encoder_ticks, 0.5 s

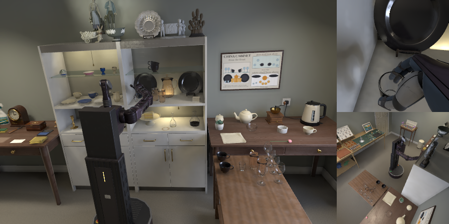R joints 95 13 -78 55 72 -57 69, 702 33 1125, 11 56 -82, 98 -21 0, 37, tips 14 12 105, 17 61 105, 3 63 105, -11 58 102, -24 59 92. Torso joints 660. Base. Camera -1442 -829 1790, 91 23 -35, 22 -97 -6
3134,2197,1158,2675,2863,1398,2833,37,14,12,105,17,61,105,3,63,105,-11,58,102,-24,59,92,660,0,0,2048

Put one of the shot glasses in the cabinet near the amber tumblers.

3120,2186,1155,2656,2850,1418,2826,22,14,31,101,17,51,103,4,56,104,-11,56,102,-23,58,92,660,0,0,2048
